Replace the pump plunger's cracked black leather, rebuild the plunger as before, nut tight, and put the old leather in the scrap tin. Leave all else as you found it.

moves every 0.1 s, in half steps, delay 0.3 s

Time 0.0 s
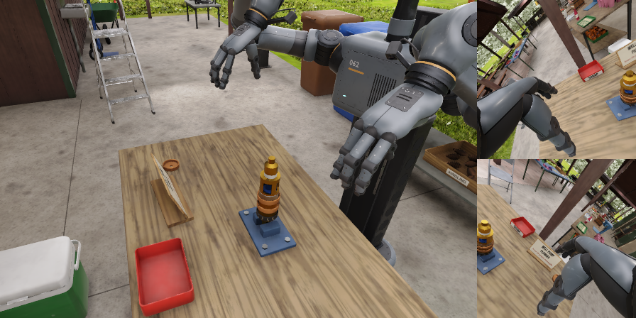C535 R499572444500600500416500445096t517487622i529606624m506607625r482607621e507564536 L554572349499600500584500555096t517513622i529394623m506393625r482393621e648579358

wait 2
Lr501511502
Lr504542495
Lr505563468
Lr504553450
Lr501526455
hold
Lr500501493
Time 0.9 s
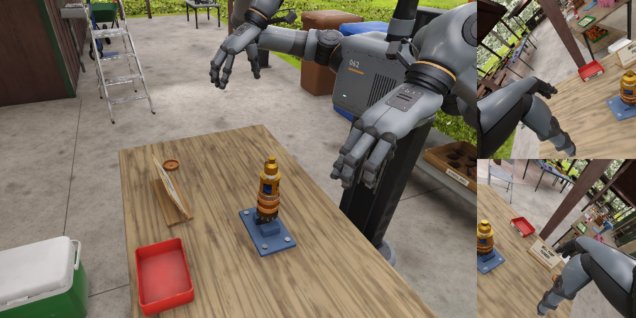C535 R499572444500600500416500445096t517487622i529606624m506607625r482607621e507564536 L553572349499600500584500555096t517513622i529394623m506393625r487447605e648579358

Lr500500495
Rm500498500 Lr500499496
Rm500481499r501490501
Rm500456486r504458495
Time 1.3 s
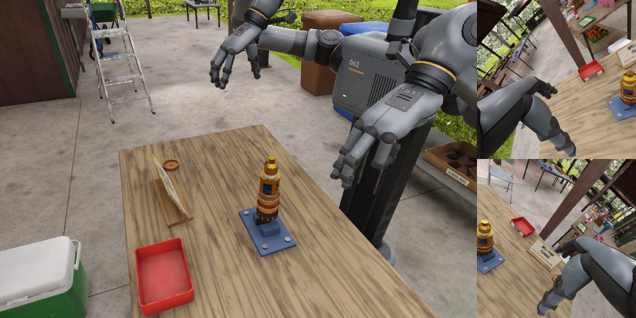C535 R499572444500600500416500445096t517487622i529606624m506607625r482607621e507564536 L554572349499600500584501555096t517513622i529394623m506393625r487461570e648579358

Ri500499500m500444464r505437468
Rm500457457r504447448
Rm500480468r501475453
hold
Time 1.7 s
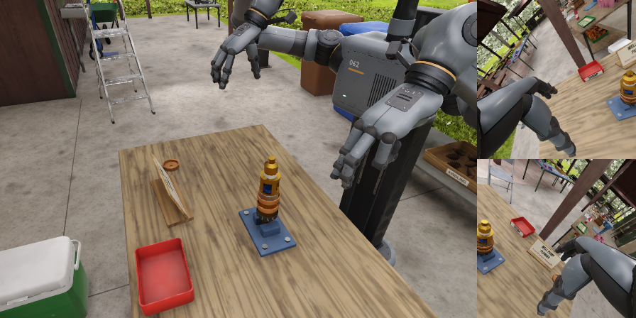C535 R499572444500600500416500445092t517487622i529606624m506586623r483592622e507564536 L554572349499600500584501555096t517513622i529394623m506393625r487460567e648579358

Rm500498493r500500492
Rm500500495r500500497 Lm500501500
L497502505500504500500t500494502i499506501m500506500
L489506511500508500500t500489502i499511501m500512500
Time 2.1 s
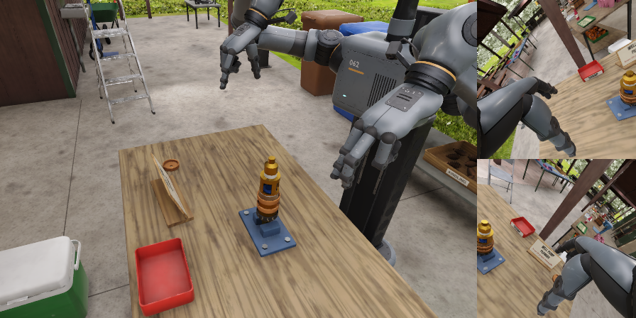C535 R499572444500600500416500445071t517487622i529605624m506544579r487540569e507564536 L554572349499600500584501555096t517513622i529394623m506393625r487460567e648579358

L477512525500518500500t500488502i499511501m500512500
L462518540500528500500t500488500i499512500m500512500
L454522550500536500500t500490500i499512500m500512500
L451522553500538500500t500491499i499511500m500512500
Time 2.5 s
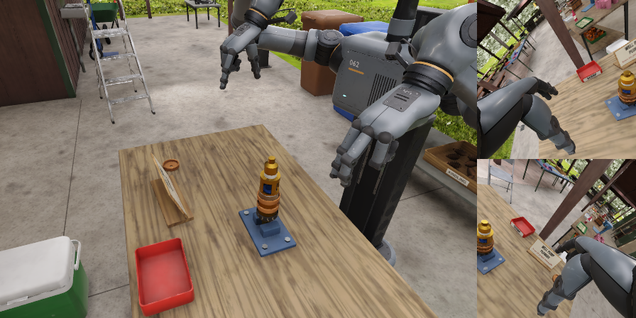C535 R499572444500600500416500445071t517487622i529605624m506544575r487540567e507564536 L552573351499600500586501551087t517505624i528403625m506401625r487460567e646580358

L450524555500540500500t500489500i499511500m500512500
L450524555500540500500t500489500i500505500m500505500
L451524553500538500500t500496500i500505500m500505500
L450524555502538501500t500497500
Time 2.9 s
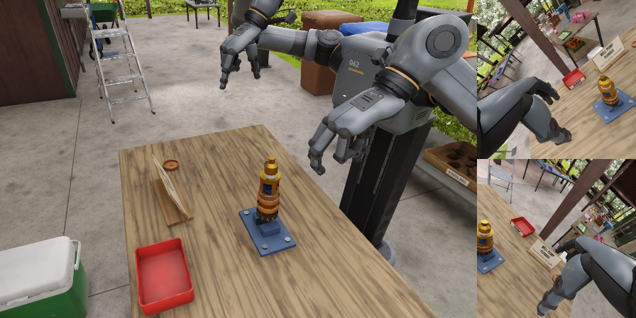C535 R499572444500600500416500445071t517487622i529605624m506544575r487540567e507564536 L542578362500600500596500527060t517493624i527416625m506416625r487460567e638583358

L450524555502540501500t500501500i500501500m500501500
L450524555500540500500t500488499i500506499m500506499r500500498
L451524551500538500500t500498500i500501500m500501500r500501500
L454524550499536502500t500491499i500505499m500505499r500500499
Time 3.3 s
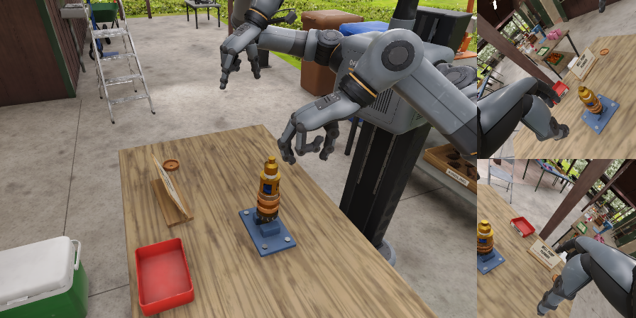C535 R499572444500600500416500445071t517487622i529605624m506544575r487540567e507564536 L531583373500600501600500498047t517486624i526422625m506422625r487460567e627586360

L462518542499530502500t500504500i500498500m500498500r500500501
L476512529500520500500
L488506515500512500500
hold
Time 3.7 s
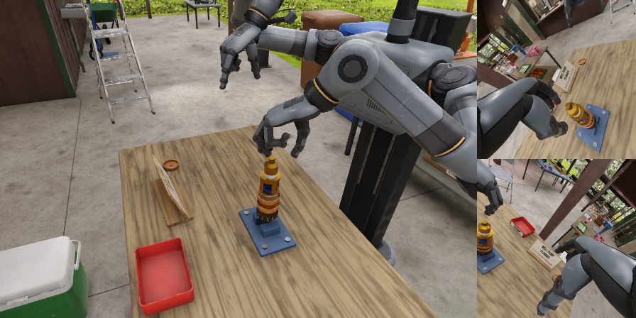C535 R499572444500600500416500445071t517487622i529605624m506544575r487540567e507564536 L521588384500600500595500470037t517479623i526426624m506426624r487460566e617588363

L500500500
hold
hold
L502508501
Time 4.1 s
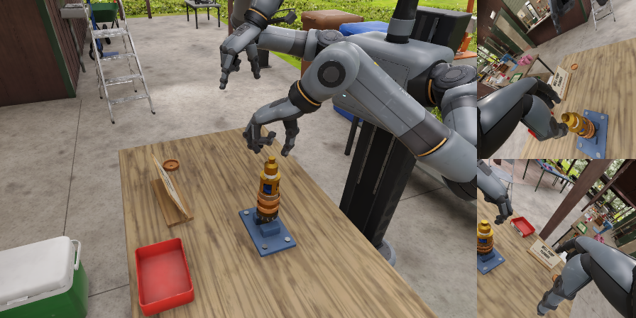C535 R499572444500600500416500445071t517487622i529605624m506544575r487540567e507564536 L519589387500600500593500462043t517483623i526424624m506423624r487460567e615589363

L504520501501498502500t500499500
L506534500t500493500i499506500m500505500
L504546499t500488500i499511500m500511500
L502546501t500488500i499511500m500511500
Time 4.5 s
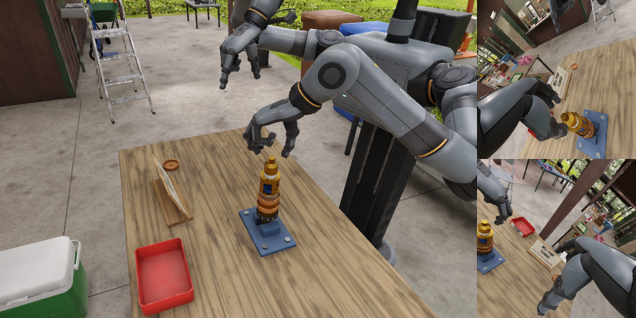C535 R499572444500600500416500445071t517487622i529605624m506544575r487540567e507564536 L519591387500600500593500463043t517483623i526424624m506423624r487460567e616590363

L500538500t500490500i499510500m500511500
L499522502t500496499i500502500m500501500
L502514501t501494498i500503499r500500498
Lt501492498m500499499
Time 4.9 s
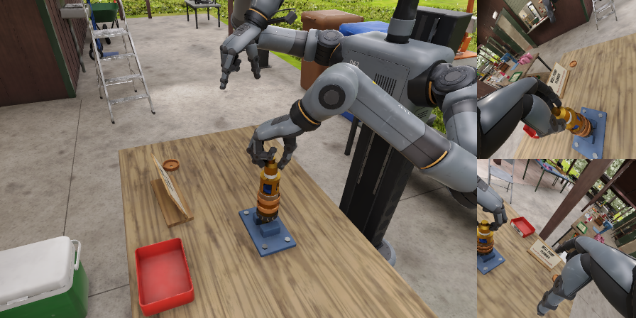C535 R499572444500600500416500445071t517487622i529605624m506544575r487540567e507564536 L519599387499600500593501464025t517475624i525432625m506433625r487460567e620594363

Lt501488497i499506498m500505498r500500497
Li499508498m500507498
Lt501488497
Lt502486497i499508498m500507498
hold
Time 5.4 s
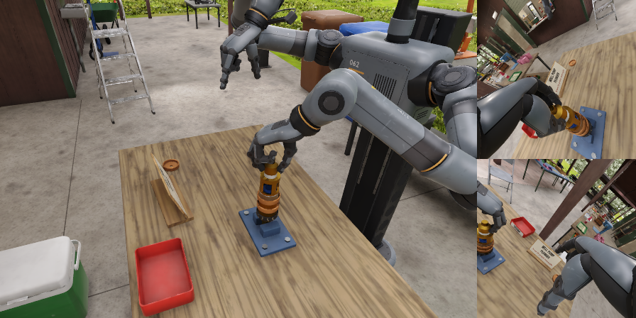C535 R499572444500600500416500445071t517487622i529605624m506544575r487540567e507564536 L520601387499600500593501464023t517473623i525433624m506433624r487460564e620595363

Lt502484496i499509498m500507498r500499499
L498502499500494500500
L498502499500484500500t502482495i499510498m500508497
L500502500500470500500
L500502500500456500500t503480495m500509497r500500499
L498500499500450500500t504479494i499510497m500510496
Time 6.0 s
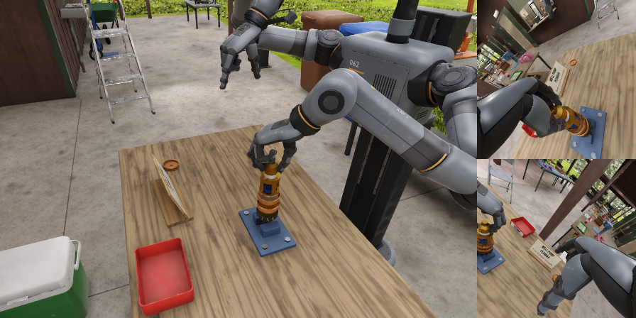C535 R500572444500600500416500445071t517487622i529605624m506544575r487540567e507564536 L519601387499600500595501468023t516473623i525434625m506434624r487459563e620595363

L499500498500448500500t506478493m500511496
L499500496500446500500
L502500494500446500500t509476492m500513495r500500499
L502500494500446500500
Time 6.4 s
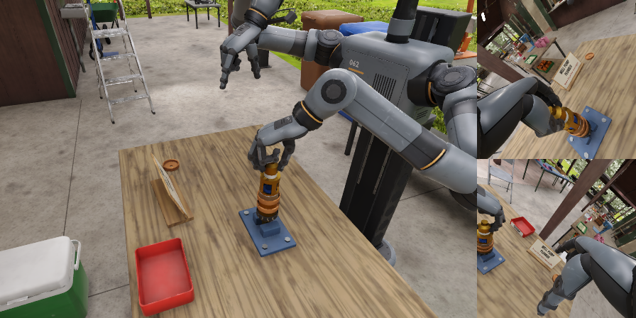C535 R499572444500600500416500445071t517487622i529605624m506544575r487540567e508564536 L519601388499600501600501501022t513473623i525436624m506432625r487459562e621596363

L501500496500446500500t509475492i499510497m500515495
L501500496501446498500t508474491
L501500498501448498500t504474491i499513496m500514495
L500500500499448498500t502473490m500514494r500500499e466490510
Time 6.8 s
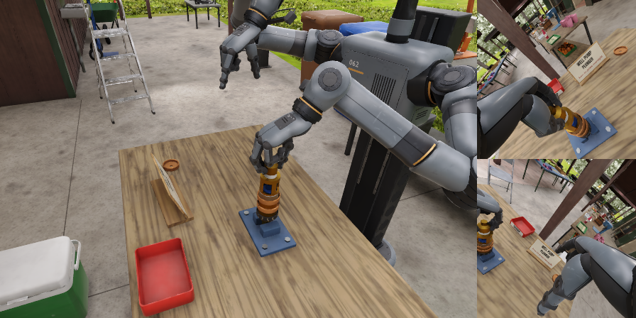C535 R499572444500600500416500445071t517487622i529605624m506544575r487540567e507564536 L519601388498600501592501539021t518472623i525435624m506433624r487459561e617596364

L499500502500448500500t501472489i499514495e470474504
L501500502500446500500t501471489i499515495m500515494r500499498e471452499
L502500501500442500500t502470488r500499498e469436498
L500500500501432498500t502470488i499516495m500516493r500499498e462424504
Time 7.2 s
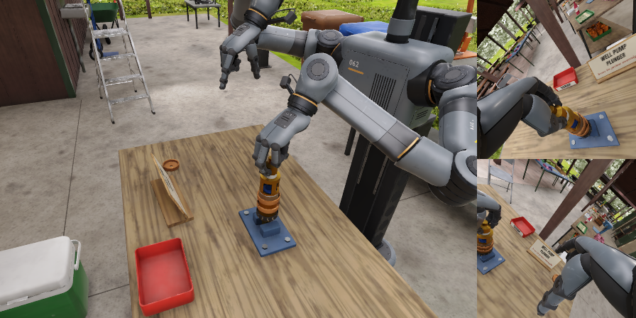C535 R499572444500600500416500445071t517487622i529605624m506544575r487540567e507564536 L519601388499600500570501571021t519472623i525435624m506434624r487459560e611593366

L499500504502418499500i499515495e453394512
L499502504502408499500t500485496i499508498m500508497e455362523
L501502502500406500500t501501500i500501500m500501500r500500501e454358540
L502502501500404500500i500499500e452380556
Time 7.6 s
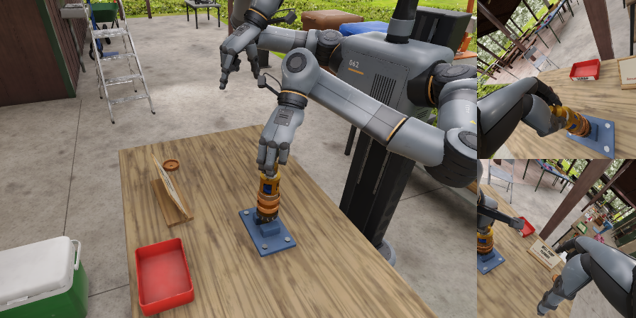C535 R499572443500600500416500445071t517487622i529605624m506544575r487540567e507564535 L519601388499600500526500596020t518471623i525435624m506433624r487458558e603576367

L501502502502404501500i500501500m500501500e452408564
L499502502502404501500i500501500e453430568
L500500500502406501500t498499500i500501500r500501506e455448569
L499500502502424501500t499499500m500501500r500501503e466464557
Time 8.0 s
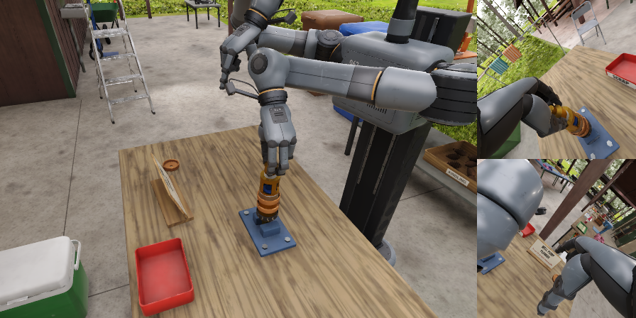C535 R499573444500600500416500445071t517487622i529605624m506544575r487540567e507564536 L519602387499600500457500590024t519474623i525433625m506432625r487458559e593550378

L499500502500452500500t501499500i500499500m500499500r500500499e479478540
L499500502500484500500t501501500i500499500r500499496e491480525
L501500502502510501500t501502500i500498500m500499500e503476513
L501498504502542501500t500503500i500498500m500498500e517454515
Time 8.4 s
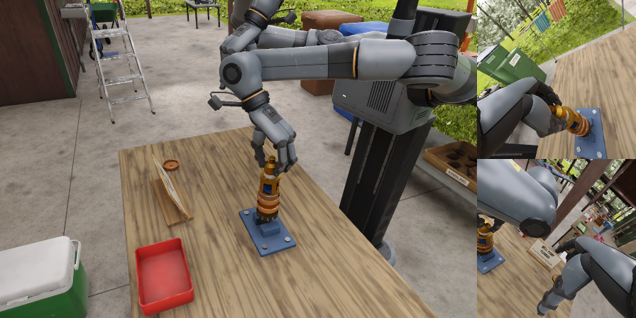C535 R499573444500600500416500445071t517487622i529605624m506544575r487540567e507564536 L519602387499600500416499554026t518474624i525432625m506431625r487459562e585541390

L499498502500578500500t500504500i500497500m500496500e536432514
L500498500500598500500t499506500i501494500m500494500r500501503
L504498501500604500500r500501505e565458468
L504500501500606500500t498503500i500497500m500498500r500502506e574480449
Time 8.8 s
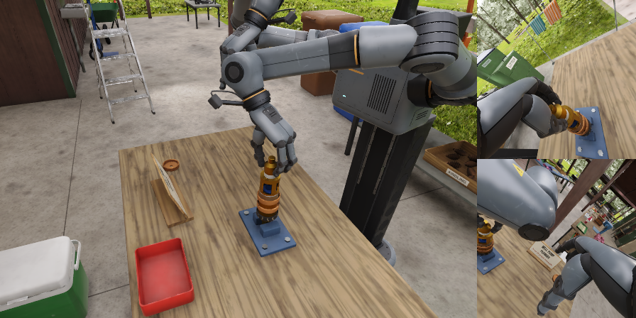C535 R499572444500600500416500445071t517487622i529605624m506544575r487540567e507564536 L518602388499600501435499576031t519477624i526430625m506429625r487458559e589532393

L502500501500606500500r500501505
L500500500499604502500
L502498501499604502500
L502500501500606500500m500500499r500500501e587516447
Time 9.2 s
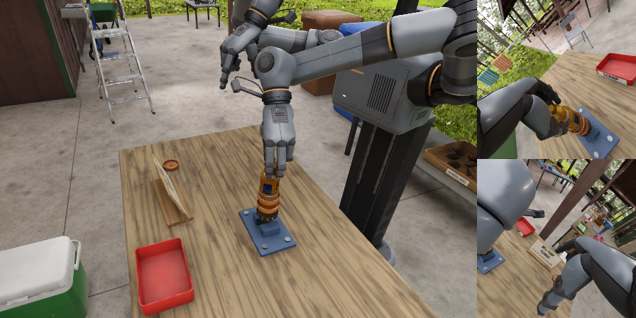C535 R499572444500600500416500445071t517487622i529605624m506544575r487540567e508565536 L519602388500600500498500600040t518481624i526425625m506425625r487460564e599527387

L502500499502606501500
L502500499502602501500
L501500496502600501500e559524472
L499500496500594500500
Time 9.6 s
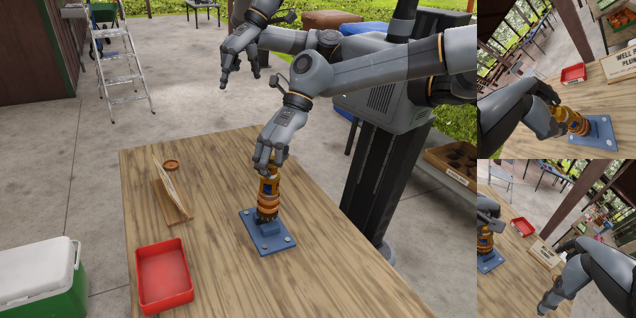C535 R499572444500600500416500445071t517487622i529605624m506544575r487540567e507564536 L519601388500600500576500565040t517482624i526425625m506425624r487460567e621530372

L499498496501586502500
L497498495501580502500
L497500495500578500500e492550477
L499502498498580499500e481576470
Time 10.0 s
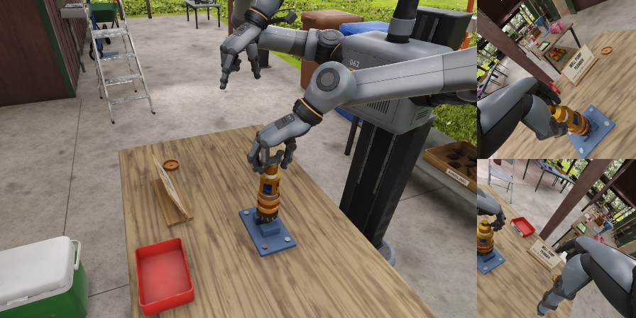C535 R499572444500600500416500445071t517487622i529605624m506544575r487540567e507564536 L520601388500600500600500500040t517482624i526425625m506425624r487460567e630535368

L501504496501588498500
L501502496501596498500
L498500499500602500500
L498500501500606500500
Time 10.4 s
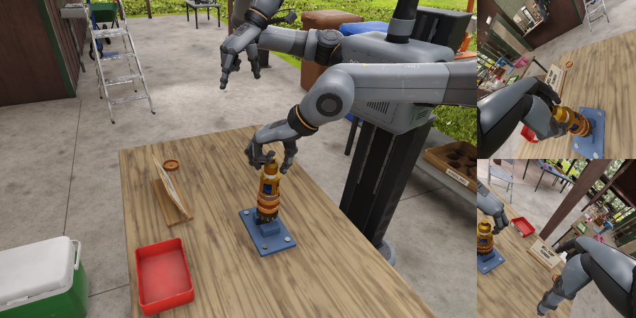C535 R499572444500600500416500445071t517487622i529605624m506544575r487540567e507564536 L519601388499600500587501451040t517482624i526425625m506425624r487460567e629544364

L498500499501608498500
L500502500499606498500e395522544
L500504500497606497500e397504559
L499500502496606499500
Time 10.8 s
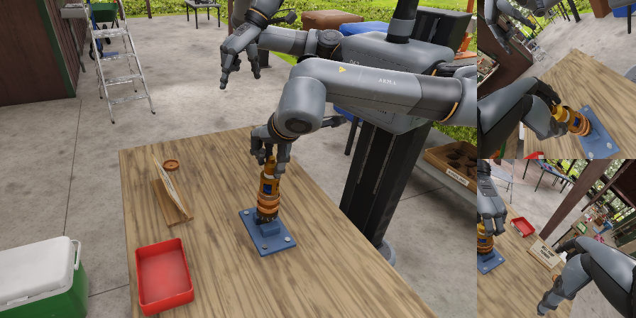C535 R499572444500600500416500445071t517487622i529605624m506544575r487540567e507564536 L519601387498600501520501402040t517482624i526425625m506425624r487460567e609557366

L499498502496600499500e418498567
L501500502497582497500e436468568
L500498500497566497500e448436577
L501496498496558499500t500499500i500502499e457428584
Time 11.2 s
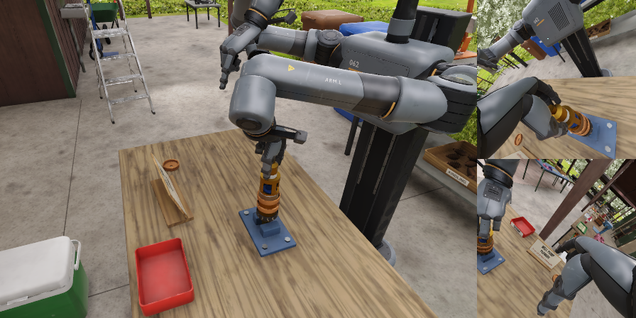C535 R499572444500600500416500445071t517487622i529605624m506544575r487540567e507564536 L519602388498600502447500415040t517482624i526425625m506425624r487460567e589558378

L501494498496548499500t500495500i499506499m500504500e468448574
L501496498498534499500e477470554
L501498496500520500500t500495500i500504500m500504500
Lt500496500i500503500m500504500e496492514
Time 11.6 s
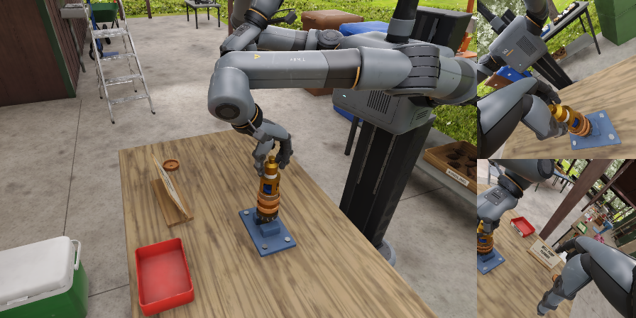C535 R499572444500600500416500445071t517487622i529605624m506544575r487540567e507564536 L519602388499600501416500446037t517480624i526427624m506425624r487460567e580546394

Lt500496500i500503500m500504500
Lm500504500
Lt501490497i500504499m500504498r500500499
L500500500500494500500t503472490i499513496m500511495r500500497
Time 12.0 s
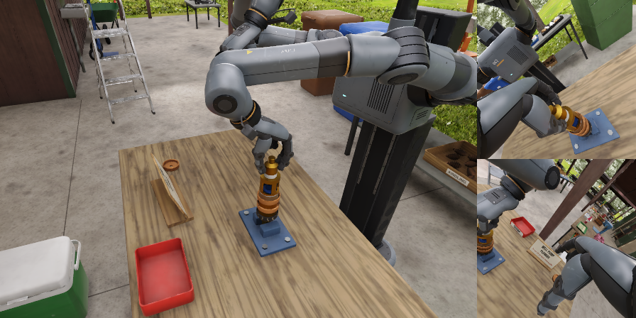C535 R499572443500600500416500445071t517487622i529605624m506544575r487540567e507564536 L519602387499600501411500454027t517475624i525432624m506431624r487460567e579544398

L500500500500484500500t505458480i498521493m500518492e510506484
L502498501500456500500t505462483i498519494m500516494r500500497e521510460
L504498501500422500500i498520494m500517494r500500497e543510431
L504500501500402500500t505466486i498519494m500515494r500500497e565510412
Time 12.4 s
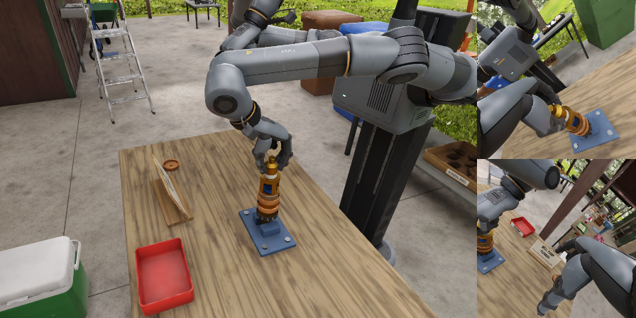C535 R499573444500600500416500445071t517487622i529605624m506544575r487540567e507564536 L519602387499600501414500449022t516472623i525433624m506434623r487460564e579544397

L502500501499396502500t505472490i499515496m500512496r500500497e585514405
L502500501499394502500t504478493i499511497m500508497r500500497e598520406
L502500501501394502500t504484496i499508498m500505499e605518418
L500500500501394502500t503489497i500506498m500503499r500499497
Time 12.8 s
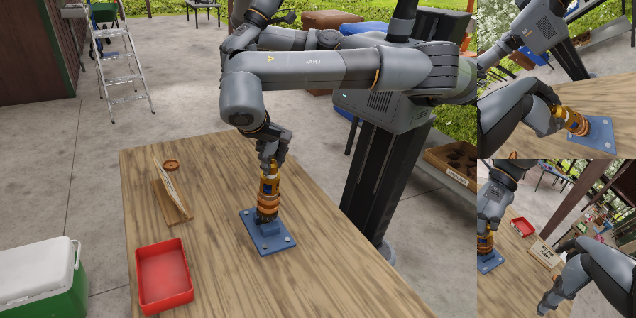C535 R499572443500600500416500445071t517487622i529605624m506544575r487540567e507564536 L519601387500600500463500407021t515472623i525433624m506434623r487460561e592547380

L500498500500394500500t503492498i500504499m500501500
L500500500500394500500t502494499i500504499e594456482
L500500500499394502500t501492498i499506499m500503499r500499499
L502498501501402502500t501485496i499509498m500506498r500499500e568440510
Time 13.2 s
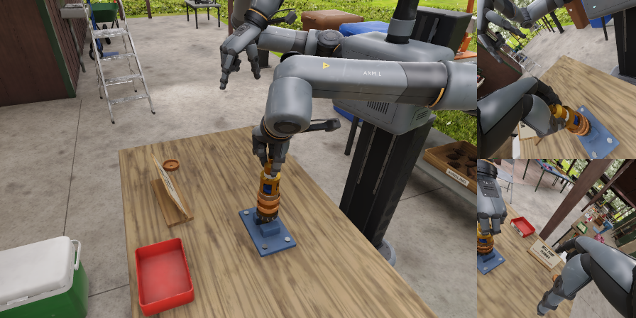C535 R499572443500600500416500445071t517487622i529605624m506544575r487540567e507565536 L519601387500600500539500408023t517472623i525432624m506433624r487459557e613547367

L501498502501412502500t502480494i499512497m500508497r500499500
L499498502499420502500
L499498502499426502500t503480494i499512497m500508497e512434540
L499498502500428500500t503481495
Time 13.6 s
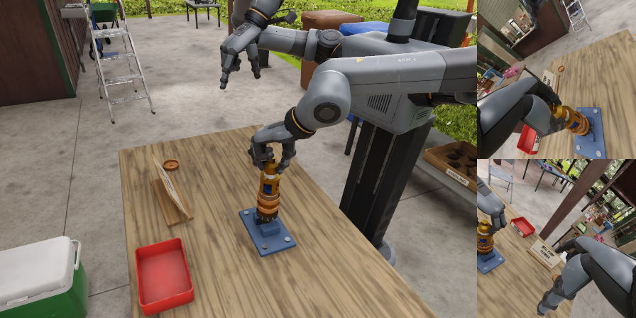C535 R499572444500600500416500445071t517487622i529605624m506544575r487540567e507564536 L519601387500600500590500457022t517472623i525432625m506434624r487458557e627534368

L499498502500428500500t503482495i499511497m500507498e495466528
L499498502500422500500t503483495i499510497m500506498e491496504
L499496502500412500500t503485496i499508498m500505498r500499499
L498496501500404500500t503488497m500505498
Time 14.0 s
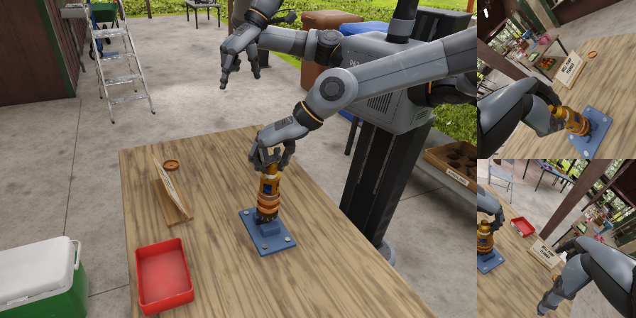C535 R499572444500600500416500445071t517487622i529605624m506544575r487540567e507564536 L519601387500600500600500510022t516472623i525433625m506434624r486458557e628523376

L498496501499398502500t503489497i499507498
L498496501499394502500i499508498m500504499e425474555
L496496501500394500500t502489497m500503499
L496496499501394498500e412492566
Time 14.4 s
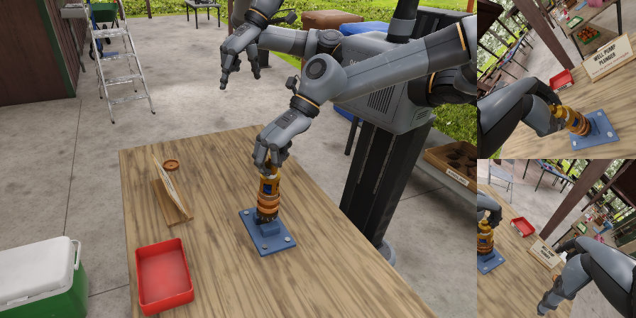C535 R499572443500600500416500445071t517487622i529605624m506544575r487540567e507564536 L519601388499600501571500571023t517472623i525432625m506434624r486457556e620521380

L498496499501394498500t502487497m500504499
L498496499498392499500t503486497
L498496499500392500500
L498496499501394498500e426534551
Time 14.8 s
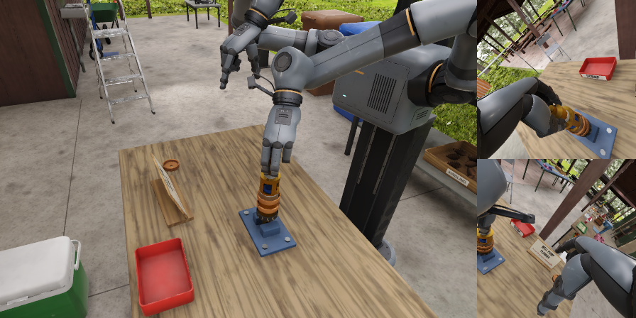C535 R499572444500600500416500445071t517487622i529605624m506544575r487540567e507564536 L519601387499600501511499599023t516474623i525433624m506434624r486457556e607518390

L498496499502394499500t503488498i499506499m500503499
L498496499501414498500t501494499i500503500m500501500
L498498499501448498500t500501500i500501500m500500499
L500498500502482501500i500500499m500500499
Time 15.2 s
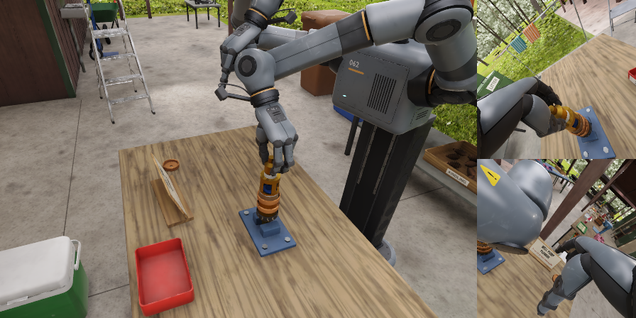C535 R499572444500600500416500445071t517487622i529605624m506544575r487540567e507564536 L519601388499600500430499571023t516473624i525433625m506434624r486457556e587526402

L502498501502506501500t501502500i500499500m500499500e503494503
L502498501502540501500t501502500i500498500m500498500e519476499
L499500502501576498500t501503500i500496500m500497500
L501500502501598498500t500506500i501494500m500493500r500502504
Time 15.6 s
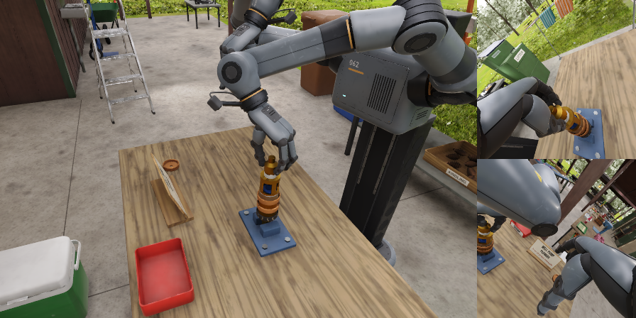C535 R499572443500600500416500445071t517487622i529605624m506544575r487540567e507564536 L519601387499600500417499556027t516476624i525432625m506433624r486457556e584529403

L501500502502606501500t500505500m500493500r500503506e566454468
L502500501502606501500m500495500r500502507
L503500503500604500500m500499500r500501506
R500500500 L502502501500604500500i500499500r500500505e583486446
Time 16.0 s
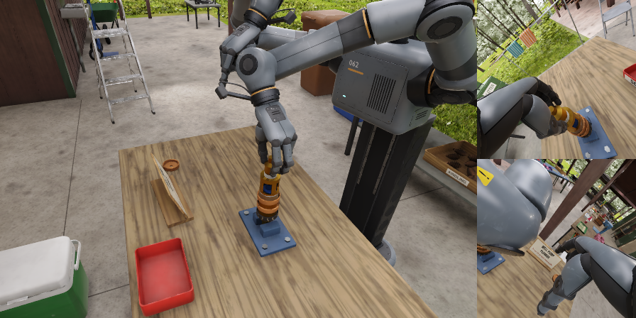C535 R499572444500600500416500445071t517487622i529605624m506544575r487540567e507565536 L519601387500600500459500591035t516480624i526427625m506428624r487458558e591523400

L502502501502604501500
L502502501502604501500
L502502499501604502500e582540425
L503500497501600502500
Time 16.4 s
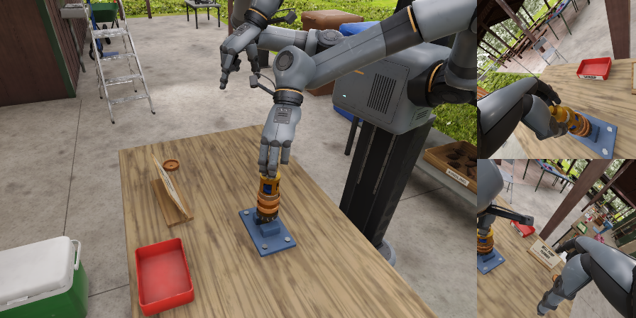C535 R499572444500600500416500445071t517487622i529605624m506544575r487540567e507564536 L519601388500600500545500589040t516482624i526425625m506425624r487459566e612517387

L502500494500596500500
L499502496500590500500
L499502496502582501500
L499500496502578501500e512554464
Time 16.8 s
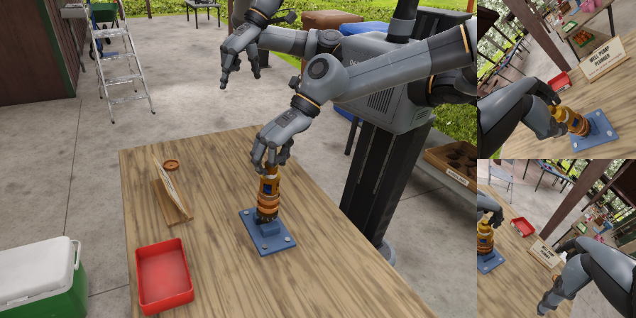C535 R500572443500600500416500445071t517487622i529605624m506544575r487540567e507564536 L520601388500600500594500534040t516482624i526425625m506425624r487459566e627525375

L499500496500578500500e502578455
L500502494500582500500e487590457
L499500496500586500500e469588467
L501502498501594498500
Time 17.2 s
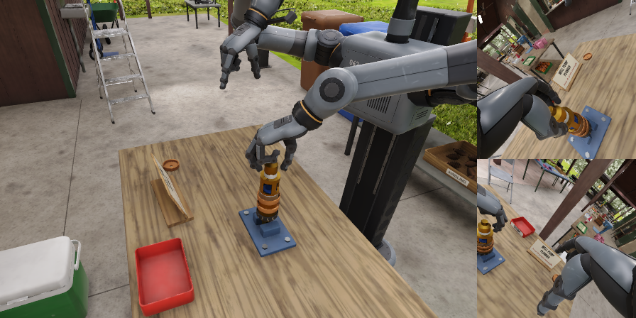C535 R499572444500600500416500445071t517487622i529605624m506544575r487540567e507564536 L519601388499600500598501483040t516482624i526425625m506425624r487459566e630531370

L500502500501602498500
L498500501500606500500
L498502501500606500500e402532528
L500502500499606498500
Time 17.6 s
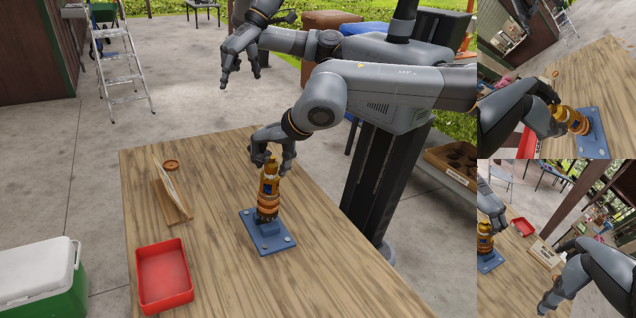C535 R499572443500600500416500445071t517487622i529605624m506544575r487540567e507565536 L519601387499600500559501420040t516482624i526425625m506425624r487459566e620551363

L500500500499606498500
L499502502499606498500e401504567
L499500502496602499500
L499498502496586499500e437478566
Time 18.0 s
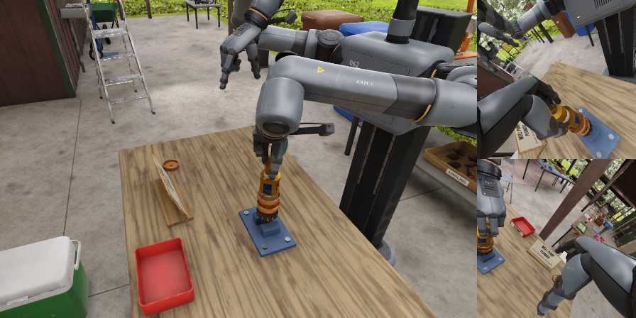C535 R499572443500600500416500445071t517487622i529605624m506544575r487540567e507564536 L519601387498600502485501401040t516482624i526425625m506425624r487459566e599558371

L501500502497568497500e448448571
L502498501496558499500e454426581
L501496498496550501500t501494500i499506500m500505500e464436579
L499494498498538501500e473462561
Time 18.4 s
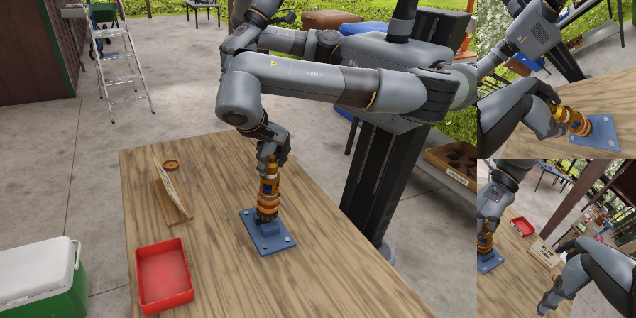C535 R499572444500600500416500445071t517487622i529605624m506544575r487540567e507564536 L519602388499600502429501429040t516482624i526425625m506425624r487459566e585553385

L501496498498524499500t500494500m500505500e484482537
Lt500495500i500505500m500505500
Lt500495499i500503499m500502499
Lt502481494i499511497m500509497r500500498
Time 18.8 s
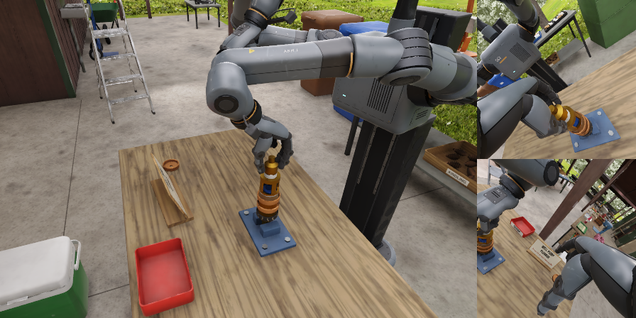C535 R499572444500600500416500445071t517487622i529605624m506544575r487540567e507564536 L519601388499600501412499452030t517477624i526430625m506430625r487459566e579543398

Lt503469488i499516495m500514494r500500497
L500500500500496500500
L502500501500486500500t503472490r500500497
L502500501500464500500t503474491r500500497e514508471
